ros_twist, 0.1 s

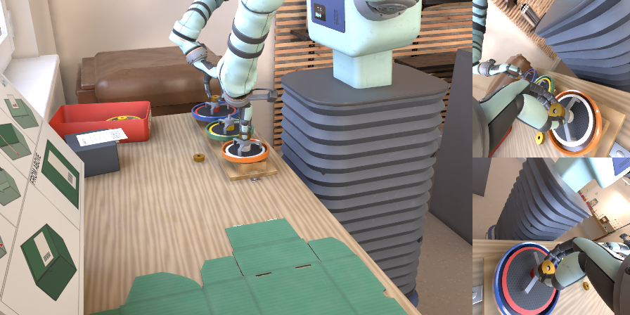R 339 -220 89, -1 0 -100, -60 80 0, 22, tips 11 23 104, 20 56 105, 6 58 105. L 344 89 89, 0 0 -100, 32 95 0, 22, tips 13 -20 105, 20 -55 105, 5 -54 105. Base. Camera 671 1127 529, -25 -87 -42, -96 29 -2

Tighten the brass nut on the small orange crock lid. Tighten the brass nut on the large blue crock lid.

right_twist: {linear: {x: 0.005, y: -0.001, z: -0.003}, angular: {x: -0.04, y: -0.02, z: -1.83}}
right_gripper: {position: 0.007}
right_thumb: {thumb_x: 0.010, thumb_y: -0.004, thumb_z: 0.003}
right_index: {index_x: 0.000, index_y: 0.000, index_z: 0.000}
right_middle: {middle_x: 0.000, middle_y: 0.000, middle_z: 0.000}
left_twist: {linear: {x: 0.000, y: 0.000, z: 0.000}, angular: {x: -0.02, y: 0.00, z: -1.86}}
left_gripper: {position: 0.007}
left_thumb: {thumb_x: 0.000, thumb_y: 0.000, thumb_z: 0.000}
left_index: {index_x: 0.000, index_y: 0.000, index_z: 0.000}
left_middle: {middle_x: 0.000, middle_y: 0.000, middle_z: 0.000}
cmd_vel: {linear: {x: 0.000, y: 0.000}, angular: {z: 0.00}}
